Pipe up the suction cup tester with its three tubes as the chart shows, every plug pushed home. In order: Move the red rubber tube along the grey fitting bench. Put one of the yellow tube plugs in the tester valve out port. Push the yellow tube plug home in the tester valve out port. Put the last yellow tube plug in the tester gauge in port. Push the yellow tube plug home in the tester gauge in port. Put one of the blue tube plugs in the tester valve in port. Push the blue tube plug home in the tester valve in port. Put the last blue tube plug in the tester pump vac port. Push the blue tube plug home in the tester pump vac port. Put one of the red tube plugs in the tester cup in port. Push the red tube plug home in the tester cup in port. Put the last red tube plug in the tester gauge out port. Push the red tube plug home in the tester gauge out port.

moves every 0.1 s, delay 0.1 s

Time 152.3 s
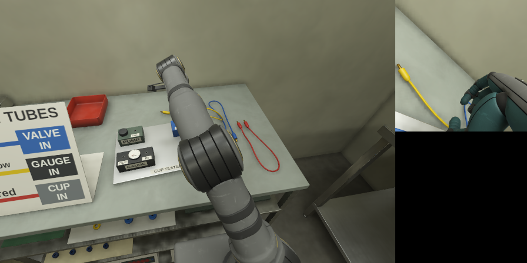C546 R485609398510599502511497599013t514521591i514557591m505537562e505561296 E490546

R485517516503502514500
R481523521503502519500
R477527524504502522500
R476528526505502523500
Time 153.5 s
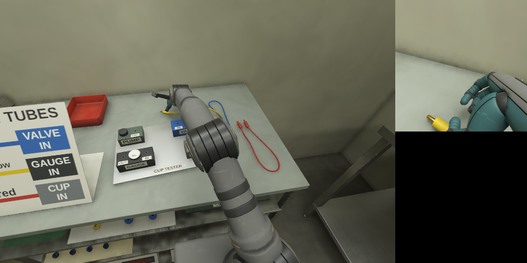C546 R467630415456589514519495598013t514521591i514557591m505537562e507571310 E490546

R501499500
hold
R500501500
R497506499499502497500
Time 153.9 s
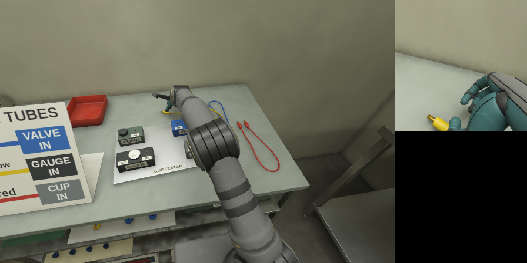C546 R467630415455588514520495598013t514521591i514557591m505537562e507570310 E490546

R494512497499504494500
R492518496498506492500
R493520496498506493500
R495517497499504495500
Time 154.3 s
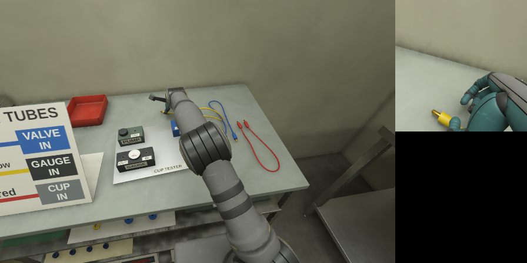C546 R465634414460591514523495597013t514521591i514557591m505537562e502573309 E490546

R498513498
hold
hold
hold
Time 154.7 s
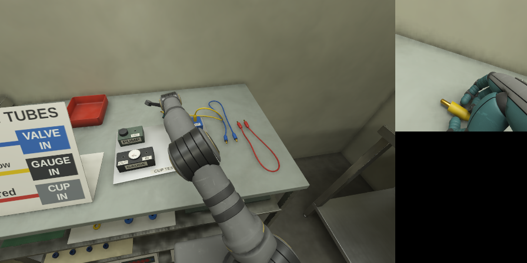C546 R464639414465592515526495596013t514521591i514557591m505537562e498576309 E490546

hold
Rt501505500i501495501
hold
Ri500495500
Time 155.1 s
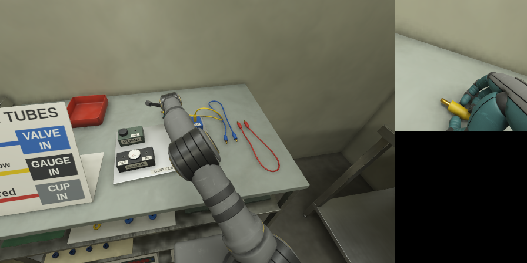C546 R464639414465592515526495596008t515525591i515554592m505537562e498576309 E490546

Rt500502500i500494500
Ri501494500
Ri500499500
Rt500504497i501495496m500500499
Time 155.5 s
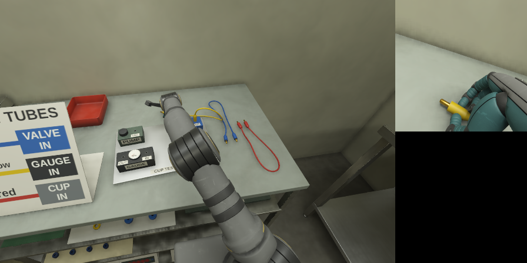C546 R464639414465592515526495596005t515526591i515549593m505537562e498576309 E490546

Rt501512493i502489492m500500497
Rt502516490i503484489
Rt502515492i503486491m500500497
R501497500t502516492i503484491m500500497
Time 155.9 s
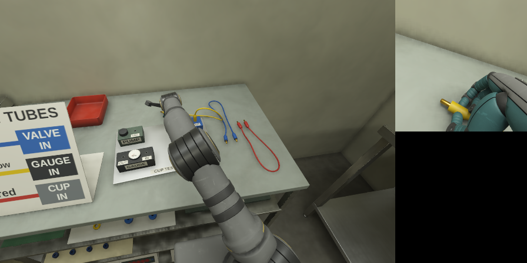C546 R464639414465592515526495596002t515528589i516548591m506537560e498576309 E490546

R500491500500500499500
R499483498499499497500t502516491i503484490m500500497
R498474496499497494500
R496467492498495491500
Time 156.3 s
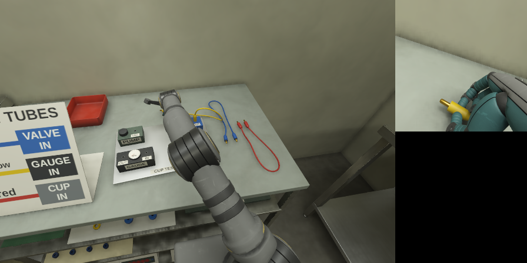C546 R464636413467593514525495597002t515528590i516548591m506537556e498575308 E490546

R493462489497493487500m500500498
R491460486497491483500
R490460485498490481500
R490461484498490480500m500501498
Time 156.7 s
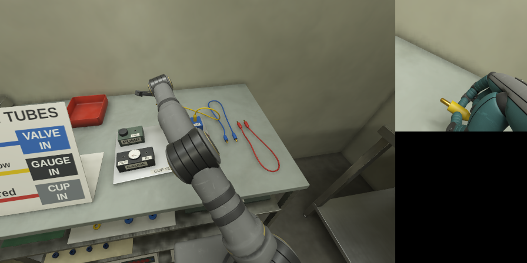C546 R461623409482598509516494599002t515528590i516548591m506537554e498573306 E490546

R490461484499490480500
R490463483499490480500
R491466480500490480500
R493471476501490480500
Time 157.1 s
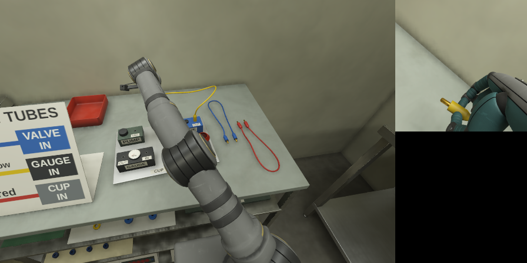C546 R458608402508599507500493600002t515528590i516548591m506538552e495575305 E490546

R494476471502490480500
R494481466502489480500
R495486463503490480500
R496489460503490480500e492482459
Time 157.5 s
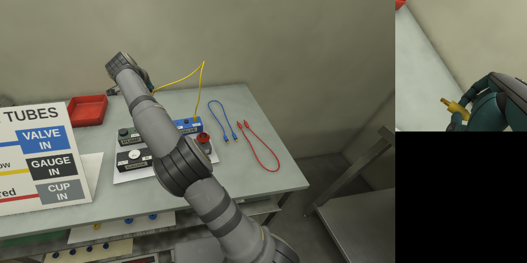C546 R457601391531594512485492599002t515528590i516548591m506538552e493570296 E490546

R497491459504490480500e494483457
R498494459505490481500e498484458
R499499461506490481500
R500506462507491481500
